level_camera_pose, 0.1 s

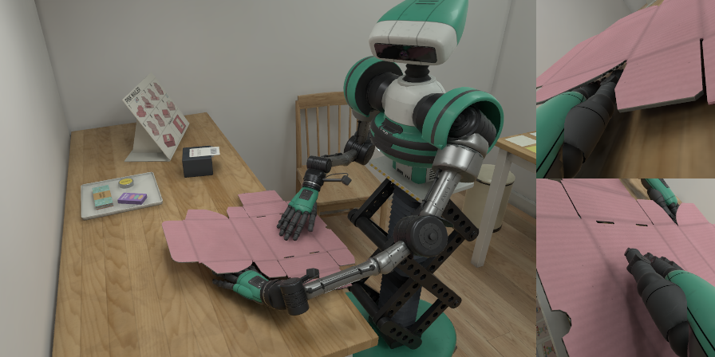R 95 782 1098, -9 98 -16, -48 -18 -86, 32, tips 55 104 74, 26 144 97, 4 158 97, -18 147 94, -40 123 85. L -77 795 829, -31 90 29, 65 43 -63, 29, tips 55 -104 74, 26 -141 101, 5 -154 101, -18 -145 97, -39 -120 88. Base. Camera 1605, -1 47 88, 100 2 0
R524696524491598484452482414032t500500500i500500500m500500500r500500500l500500500 L481699457469590529565543437029t500500500i500500500m500500500r500500500l500500500 B500500500

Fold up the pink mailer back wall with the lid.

R525701527494599490452488413020i500497503m500497504r500499502 L481699457469590529565543437028t500500501i500497496m500501501r500500501l500498497
